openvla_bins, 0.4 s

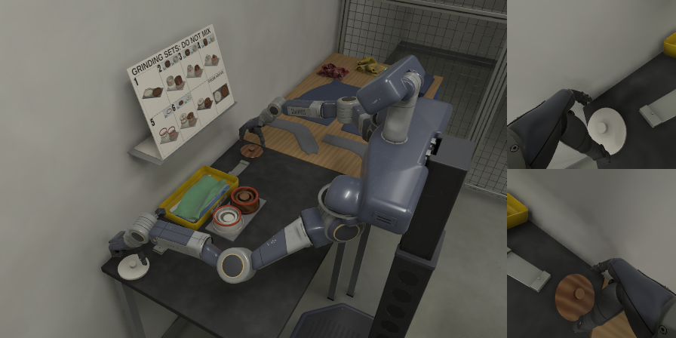R -6 -126 1923, 0 78 63, -87 -31 39, 96, tips 15 -12 123, 23 104 125, 6 106 125, -10 40 66, -22 39 60. L -408 286 1400, -1 77 63, 87 32 -38, 96, tips 15 11 123, 24 -106 124, 6 -106 125, -10 -40 66, -21 -39 60. Base. Camera 1170, 1 -78 -63

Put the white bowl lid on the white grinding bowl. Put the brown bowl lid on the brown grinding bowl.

127 131 128 128 128 128 168 128 145 129 128 114 129 128 113 128 128 128 128 128 128 128 128 131 130 128 128 128 167 128 113 129 128 147 128 128 143 128 128 128 128 128 128 128 128 128 128
